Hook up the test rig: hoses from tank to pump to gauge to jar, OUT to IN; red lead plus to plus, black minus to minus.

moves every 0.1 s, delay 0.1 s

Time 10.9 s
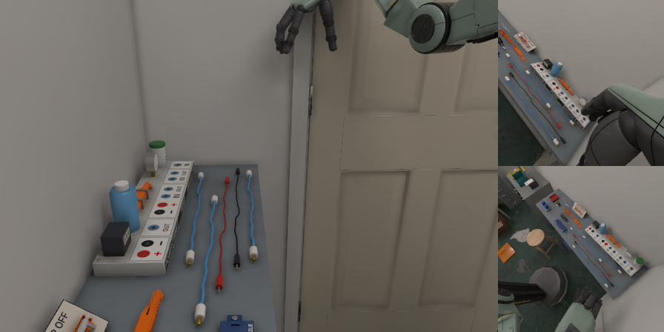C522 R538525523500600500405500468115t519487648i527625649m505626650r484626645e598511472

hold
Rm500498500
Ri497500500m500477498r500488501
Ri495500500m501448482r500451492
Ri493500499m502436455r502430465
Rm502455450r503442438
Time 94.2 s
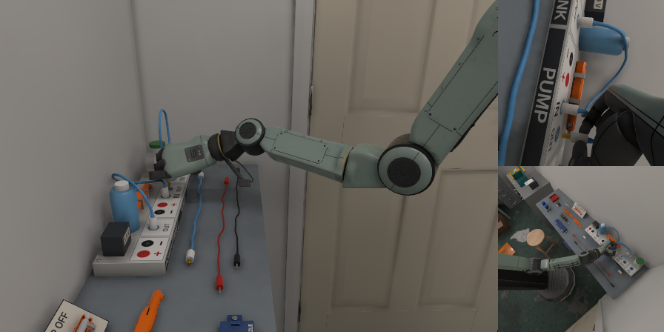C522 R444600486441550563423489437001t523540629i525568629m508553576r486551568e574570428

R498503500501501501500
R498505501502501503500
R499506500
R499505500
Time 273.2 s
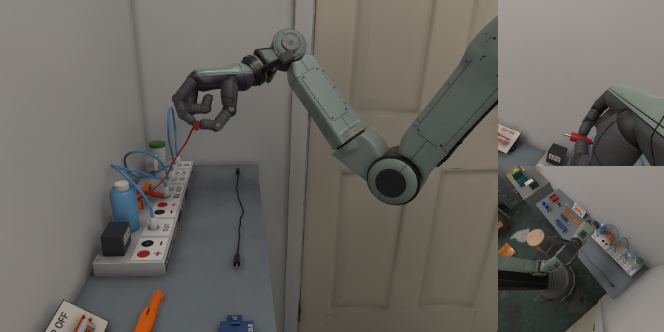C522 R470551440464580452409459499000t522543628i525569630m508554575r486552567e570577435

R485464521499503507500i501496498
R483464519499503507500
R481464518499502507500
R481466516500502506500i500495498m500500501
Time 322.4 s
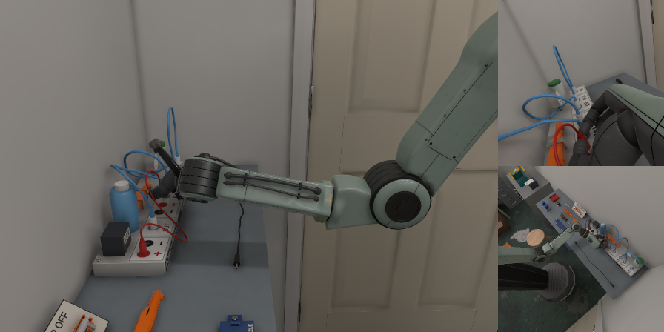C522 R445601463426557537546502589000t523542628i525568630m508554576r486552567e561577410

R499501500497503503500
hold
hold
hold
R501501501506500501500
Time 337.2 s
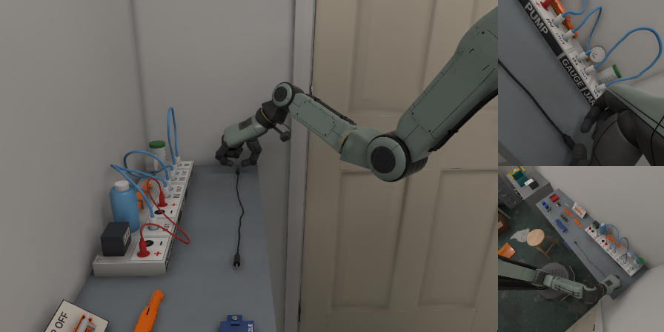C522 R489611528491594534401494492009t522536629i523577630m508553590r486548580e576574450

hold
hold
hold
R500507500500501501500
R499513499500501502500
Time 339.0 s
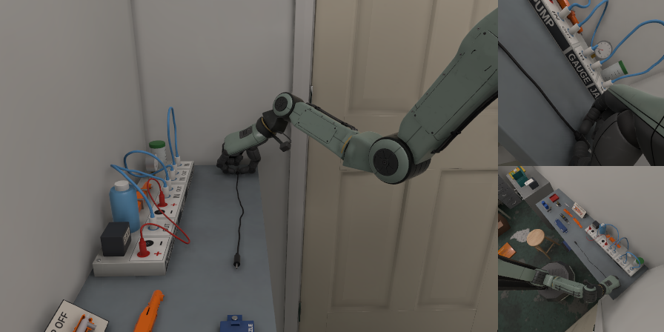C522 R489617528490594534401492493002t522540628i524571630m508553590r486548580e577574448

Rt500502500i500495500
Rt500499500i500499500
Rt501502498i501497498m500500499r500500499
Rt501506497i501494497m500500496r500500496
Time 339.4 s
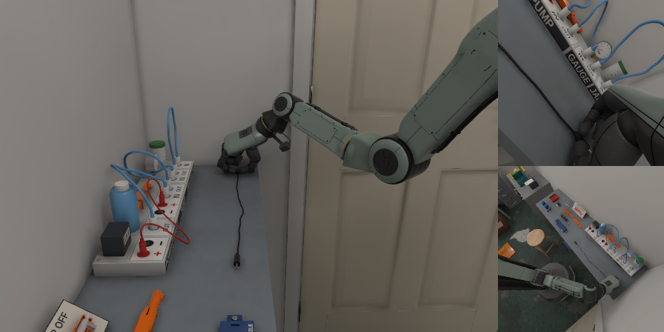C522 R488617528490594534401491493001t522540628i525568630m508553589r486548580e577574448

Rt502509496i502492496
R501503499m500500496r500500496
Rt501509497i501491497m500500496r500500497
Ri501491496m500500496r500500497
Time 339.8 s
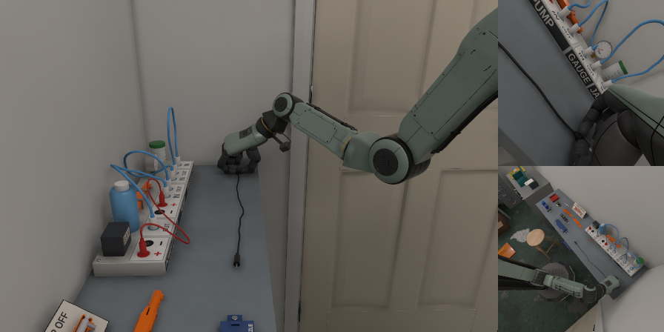C522 R488617528490594534401491493000t522541627i525568630m508553584r487548575e577575448

Rm500500496r500501497
Rm500500496r500501497
R501501500
R501497500t502509496m500500497r500501497
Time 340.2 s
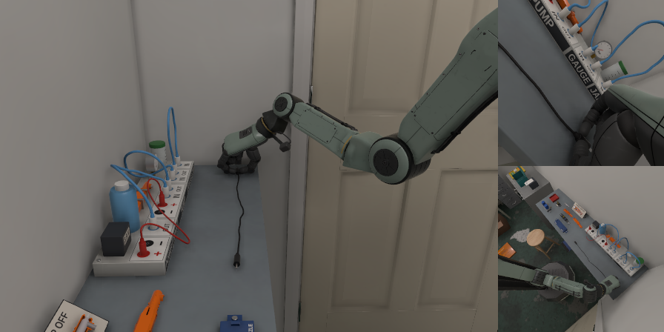C522 R489617528490594534401492493000t522541628i525568630m508553579r486549571e577575448

R500494500
R500490500t502506497i501494497m500501497r500501497
R500487500t501504499i500497499r500501498
R498486498r500502499
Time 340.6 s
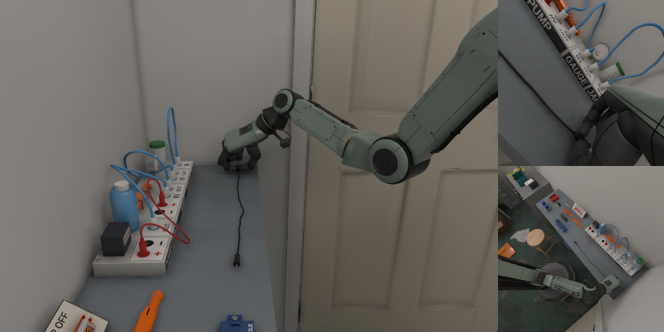C522 R489613528490594534401492493000t522541628i525568630m508554576r486551568e577574449

R491487490502501503500
R482487482504502505500i501496498
R476489475505503507500t501504498
R473490472507504508500t501503498
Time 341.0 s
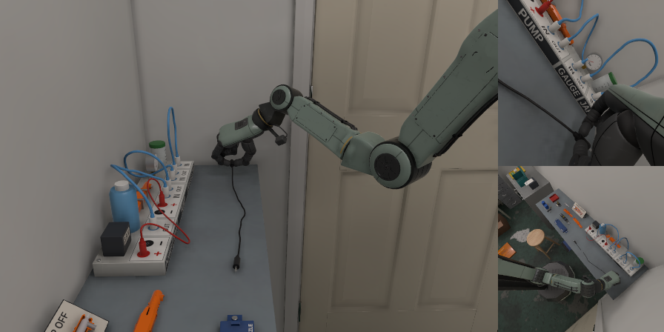C522 R481607521484591539401485495000t522541628i525568631m508554575r486552568e577577443

R473493471507504508500t501504498
R473494472507504509500t501503499
R474495473507503509500
R474496473507503509500t501505498i501495497
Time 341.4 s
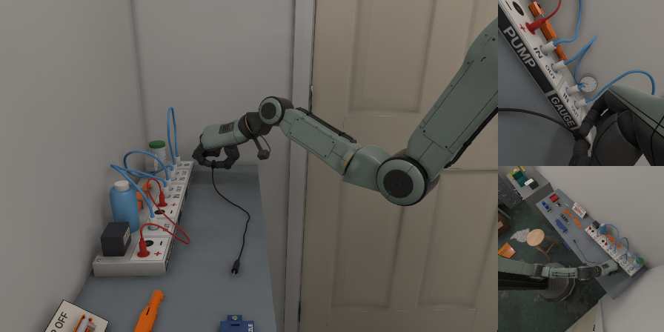C522 R469604509476584549404473499000t522541628i525568630m508554575r486552568e578580433

R474497474506503508500t500504498i500496498
R475499476506503508500t501505498
R480503481505503507500t501504498
R486507486504502504500t501505498
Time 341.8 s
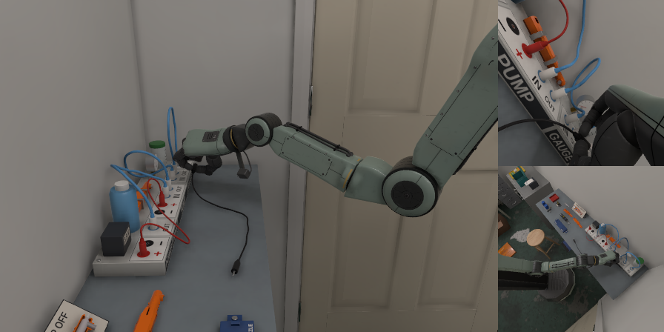C522 R458603499470576558407463501000t522541628i525568630m508554575r486552568e578582426

R492509493t501504498
R497510498500500501500
R499506500
hold
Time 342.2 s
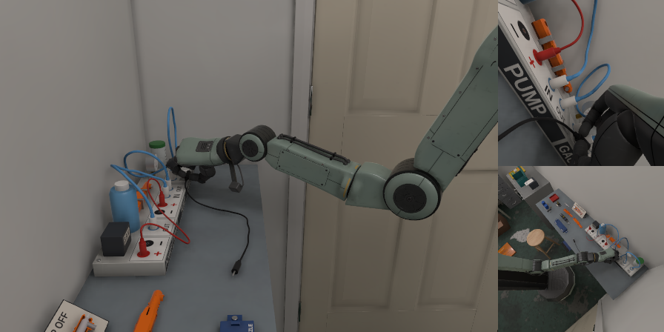C522 R456607497469574559408461501000t522541628i525568630m508554575r486552568e577582425

hold
hold
hold
R500501501500500501500t501502499i501497498m500500501r500499500
R500502501i500498499m500500502r500499501
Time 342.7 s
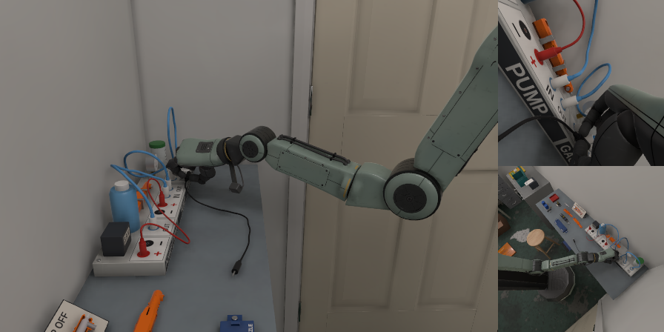C522 R456607498468574559408460501001t522541628i525568630m508554576r486552568e577582425

R500503500500500502500t500501500m500499504r500498503
R500503500i500499500m500499504r500499504
R500504500500500502500m500499504r500499503
R500504500t500503499i500498499r500499502
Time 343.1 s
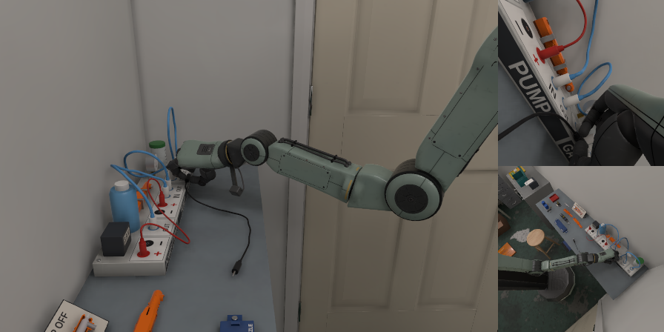C522 R456608498466573559409458501001t522540629i524568631m508553580r486550571e578582425

R500504499500500501500
R500504499500500502500r500500501
R500504500m500500501r500500501
R501504500
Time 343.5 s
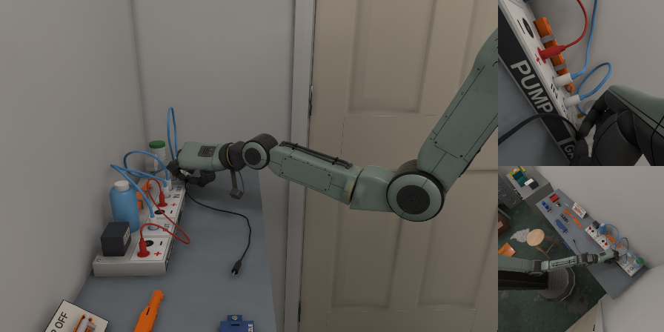C522 R456608498464572559411455501000t521541628i524569631m508552582r487550573e579583425

Rt501501500m500500502r500500501
Rr500500501
hold
R500504500500500501500r500500501
R501505500500500502500m500500501
R501505500500500502500
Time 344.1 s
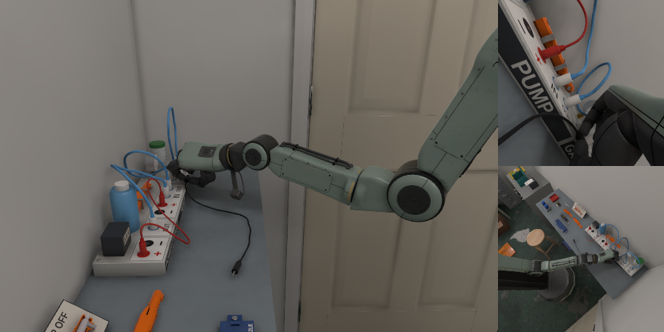C522 R456609498463572559411454501000t522542628i524569631m508552583r486550574e579583425

R501505500500500502500
R502505500500500503500
R502506500500500503500
hold
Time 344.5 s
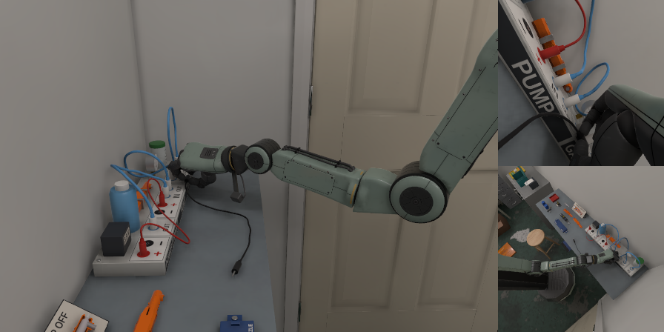C522 R456609498460570559413450501000t522542628i524569631m508552584r486550574e581583424

hold
Rt501502500i501494498m500500501r500499501
Rt502508497i502489495m500501500
Rt503515493i504482490m500501498r500500498
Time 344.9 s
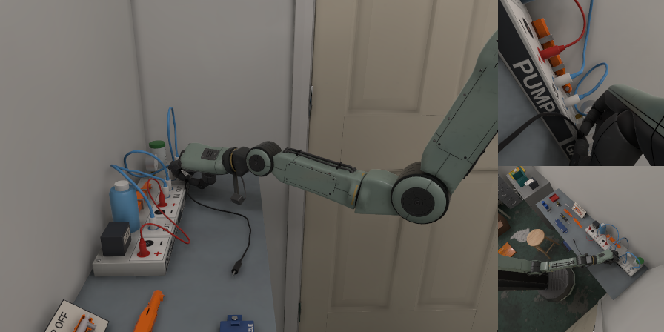C522 R456609498459570559414449501000t522543628i524569631m508552585r487549575e581583424

R501504500t503518490i505479487m500500496r500500497
R501501500m500500496r500501497
R501497500m500500496r500501497
R501492500m500500496r500501497
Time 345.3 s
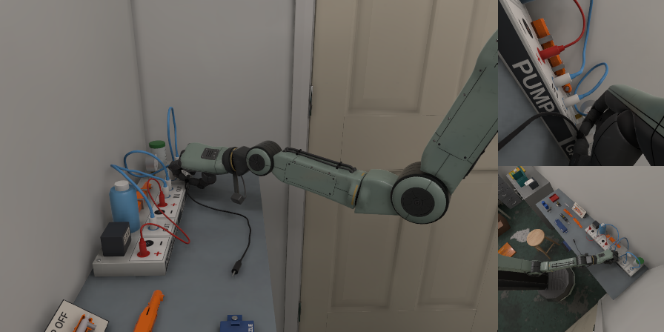C522 R456609498460570559414450501000t522542628i524569631m508553580r486550571e581583424

R500488500t502517491i504481488m500500497r500501497
R502489497497502502500t502513494i503485491m500501497r500501497
R505491494494505505500t501509496i502488494m500501497r500501497
R508491491492507508500t502508496i501490494m500501498r500501498
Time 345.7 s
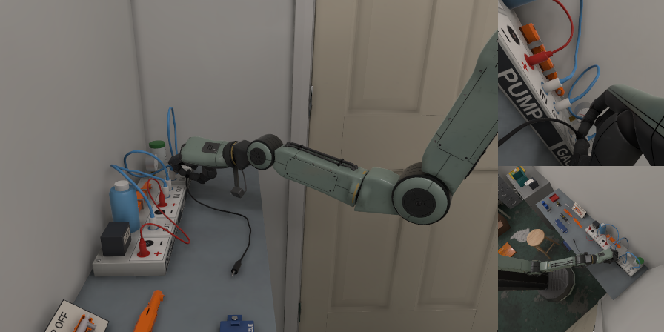C522 R457604496459571557416447506000t522542628i526568631m508554575r486551567e582584423

R508491489490508509500
R507492487489509509500m500500501
R505494486489510510500t502511495i502488493r500500501
R503496486489510510500t501513494i502487492
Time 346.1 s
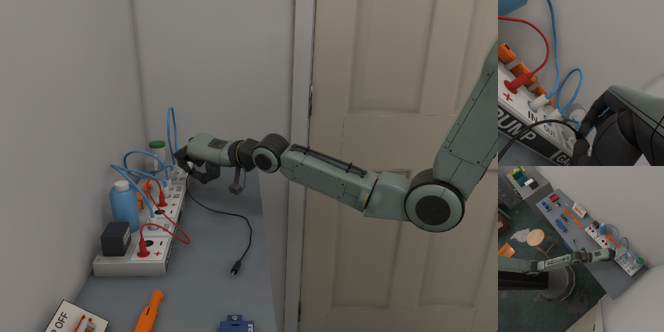C522 R460601490456574551426438527000t522542628i525568631m508554575r486552567e586586419

R502497485488509510500t502516492i503484490
R501498484488509510500t503517491i504482489
R500499484489509510500t503519490i504481487
R500499484489510510500
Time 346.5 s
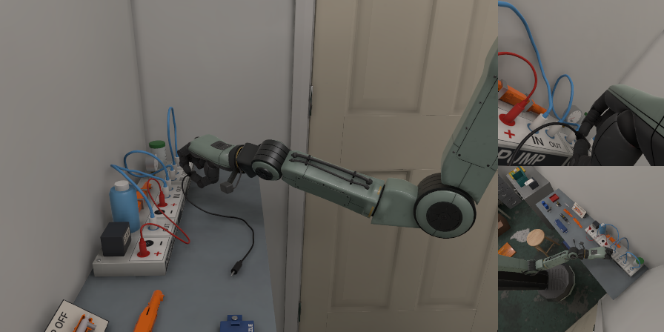C522 R460600483451575545441434547000t522542628i525567631m508554576r486552567e589586416

R500500483488510510500
R500500483488509510500i504481487
R500499484488509510500
R501499484488509510500
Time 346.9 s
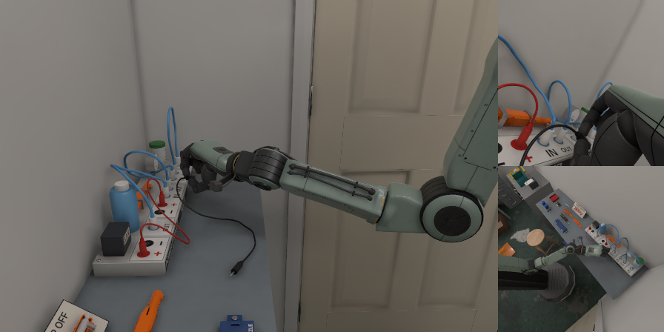C522 R460599476446575538460437566000t522542628i525567631m508554576r486552568e589587413

R501499484489510510500
R500500484489510509500
R498500484488509509500
R497500485488509510500
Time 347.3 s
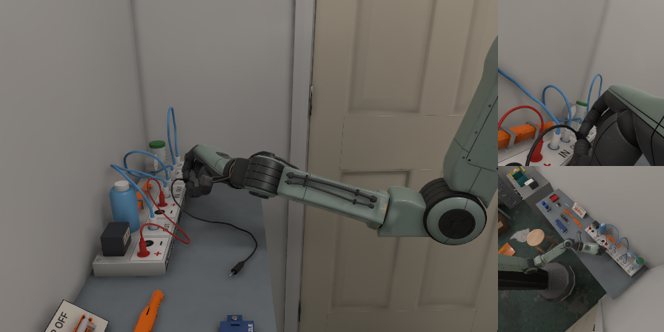C522 R460599468440572534480445581000t522542628i525567631m508554576r486552568e588587411

R496500486489509510500
R496501487489509509500
R494501486488509509500
R492501487488509510500
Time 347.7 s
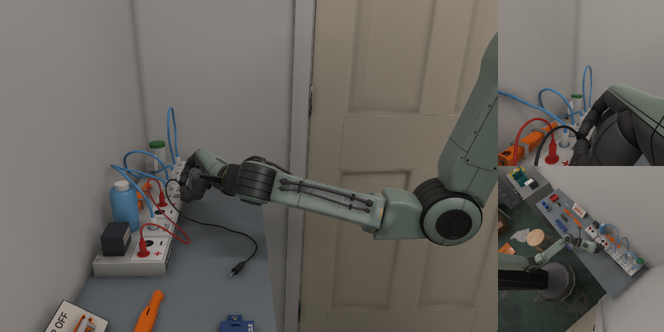C522 R458599462433568531500459591000t522542628i525567631m508554576r486552568e584586410

R491501488488510510500
R491501489488510509500
R490501489488509509500
R489502489489509510500
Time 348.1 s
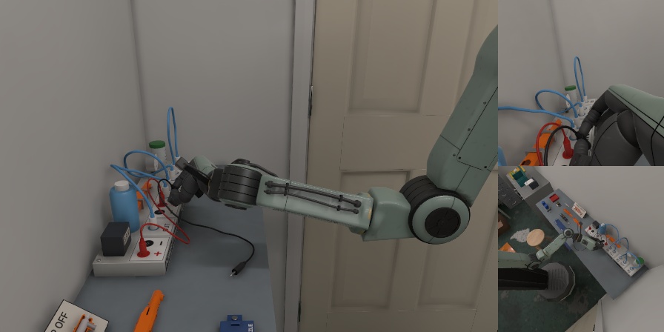C522 R453599457427562529519478596000t522542628i525567631m508554576r486552568e577584408

R489503491489509509500t503517492i504482489
R488503494490507507500
R488503497492506506500t503515493i504484490r500500499
R489503499494504505500t502512494i503487493m500501499r500501499
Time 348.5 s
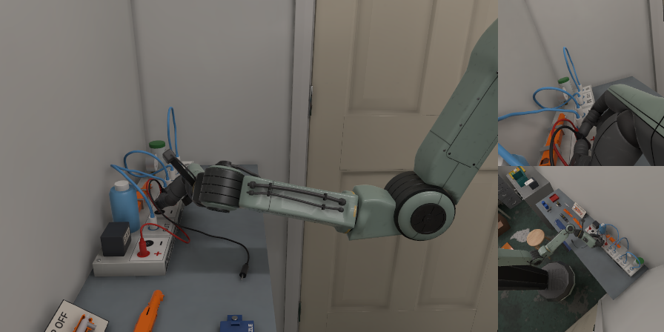C522 R448600454423557529532495595000t522542628i524567631m508554576r486552567e570581407

R491503501496503503500t502509496i502490495
R495502501498502501500
Rm500499500
hold
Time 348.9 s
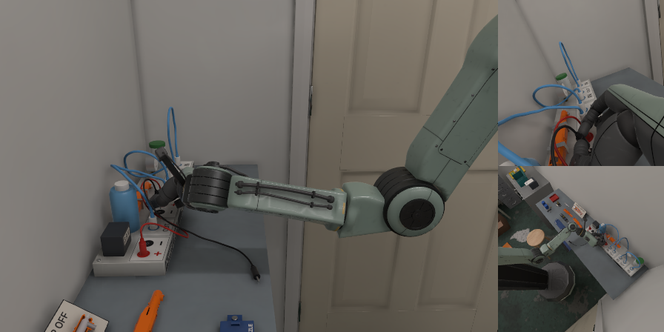C522 R445601454423556530535499594000t522542628i525567631m508555575r486553567e567580407

hold
hold
R500501501499500506500
R500503501499500511500
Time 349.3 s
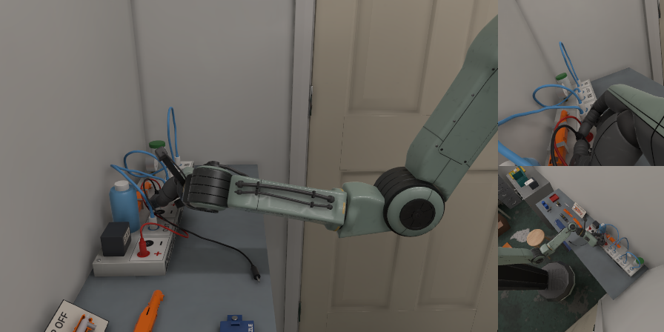C522 R445601454421553529535501594000t522542628i525567631m508554575r486553567e568580407

R501503500500500508500t502511495i502489493m500500501r500499501
R501502500t502510496i502490494
R500503500
R499503500
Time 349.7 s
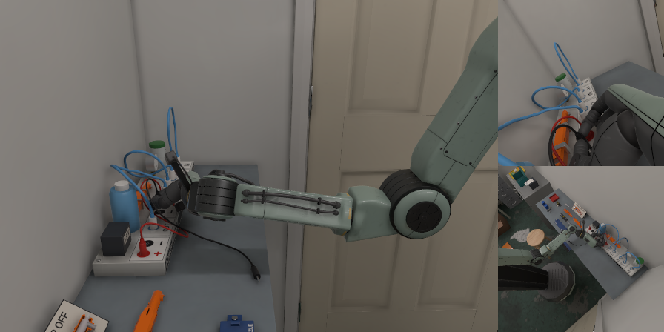C522 R445602454417548529535504594000t522542628i525567631m508554576r486552567e570581408

R500503500
R500502500
R500503500
R500502500
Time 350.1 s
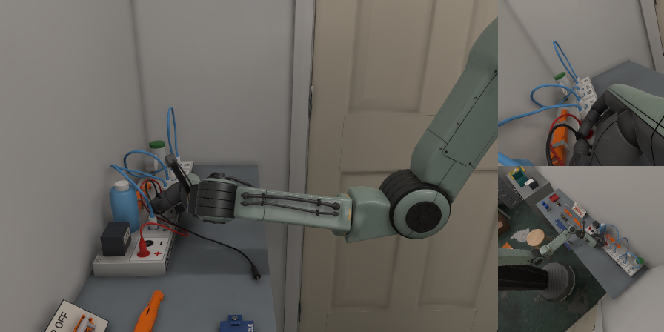C522 R445603454417548529535504594000t522542629i525567631m508554576r486552567e570581408

Rt501511495i502489494
Rt502513494i503487493
Rt502515493i503485491
Rt502517492i502483490
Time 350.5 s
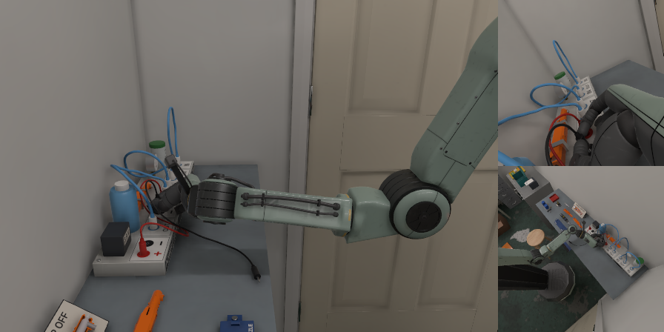C522 R445604454417548529535503594000t522542629i528567631m508554576r486552568e570581407

R500501501500500501500t502519490i501482488
Rt503518491i503483489
Rt503517492i503484490
Rt503519491i503482489
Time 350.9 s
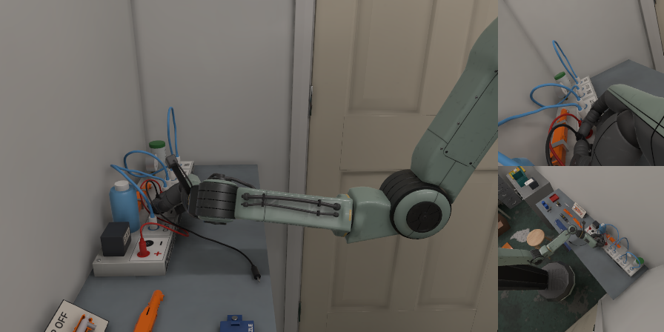C522 R445604454417547529535504594000t522542629i525567632m508554576r486552567e570581408

Rt503521489i503481487
Ri503480486
R500501501500500500500
R500502501500500499500t504522488
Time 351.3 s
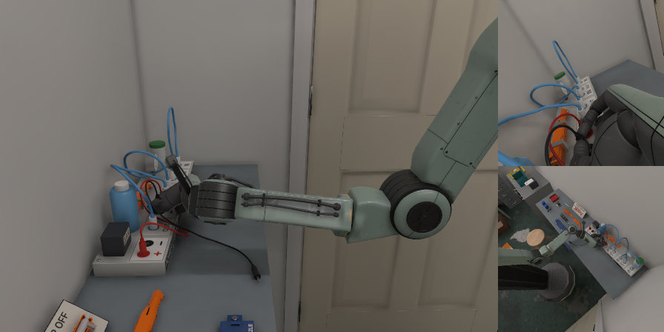C522 R445604454417548529535504594000t521542629i525567632m508554576r486552567e570581408

R500503500499500498500
R500504500499500497500
R500505500499500497500
R501505500499500497500
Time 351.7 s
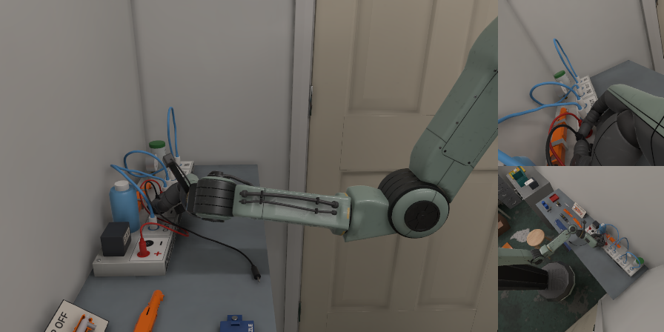C522 R445604454419551529535504594000t521542629i524567632m508554576r486552567e569580408

R501506500
R501506500499500499500
R501506500499500499500
R500505500
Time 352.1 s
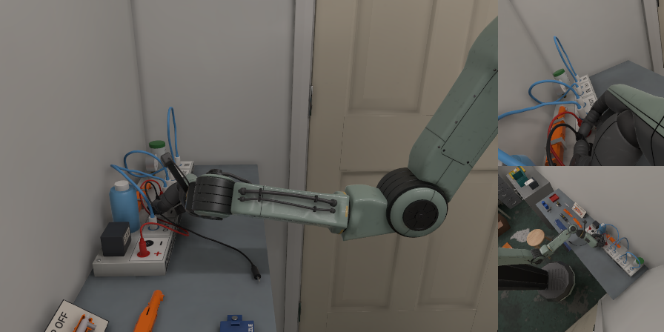C522 R445605454420553528535503594000t522542629i524567632m508554576r486551567e568580408

hold
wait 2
R500501500
R500497500
hold
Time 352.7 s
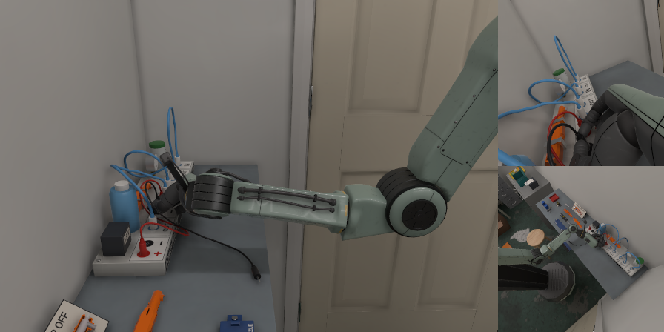C522 R445605454420554528535504594000t521542629i524567632m508554576r486552567e568580408

Rt503520489i504481487
Rt504522488i505479486
R501498500
hold
hold
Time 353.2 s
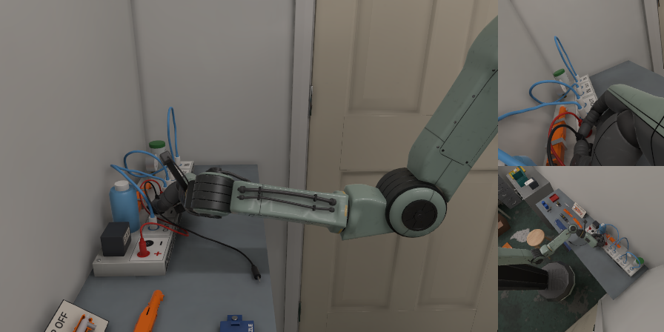C522 R445604454420553528535504594000t521542629i524567632m508554576r486552567e568580408

R501500500t504523487i505478485
R501501500t504524486i505478484
Rt504518491i504484489m500499503r500499503
Rt502506496i501497495m500499507r500499506
Rt501498499i499506498m500497510r500497509
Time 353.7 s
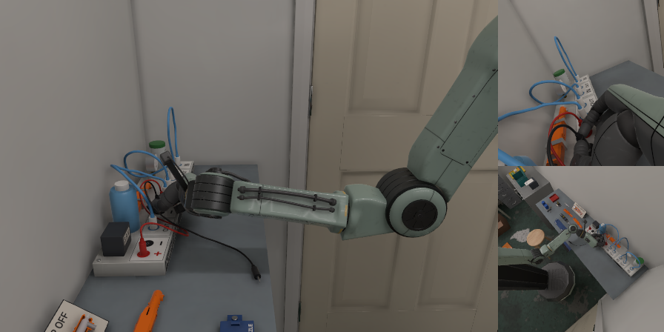C522 R445604454420553528535504594000t521542629i524567632m508553579r486551570e568580408

Rt501497500i499507499m500500505r500499506
Rt500496501i499506500m500500503r500499507
Rm500500503
Rt500499500i500501500m500499504r500499503
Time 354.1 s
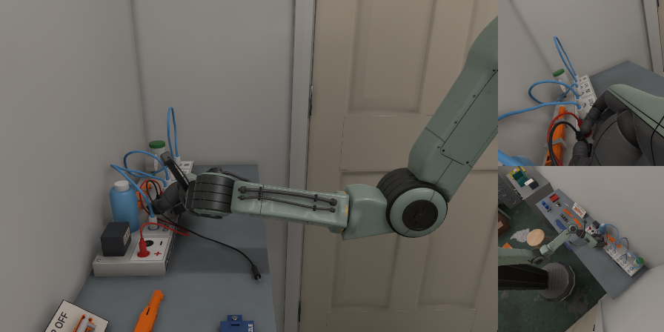C522 R445604454420553528535504594006t522539629i524575630m508552586r486549580e568580408

Ri500499500m500500503
R500495500500500498500
R500490500501500497500m500501501
R499488500501500497500
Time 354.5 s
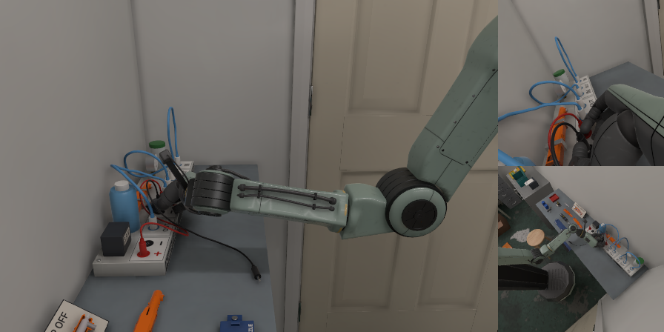C522 R446602454421555528535502594005t522538628i524574630m508552589r486548580e568580408

R499489500501500497500
R499493500
hold
R500499500
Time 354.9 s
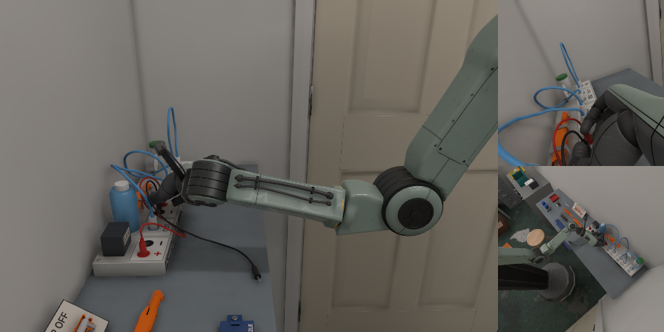C522 R445599454423557529535500594006t522538628i524574630m508552589r486548580e566579408

Rt500501500i500498500
Rt500504500i500495500
hold
Rt500504500i501495500
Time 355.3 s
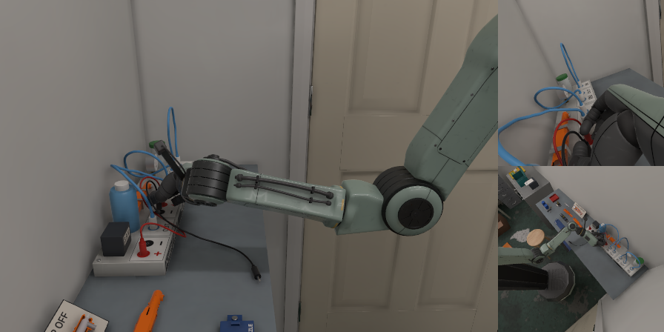C522 R445599454423557529535501594001t522541628i524570631m508552589r486548580e566579408

Rt500503500i501495500
Rt500503500i501495500
Rt500503500i500495500
Rt500504500i500495500
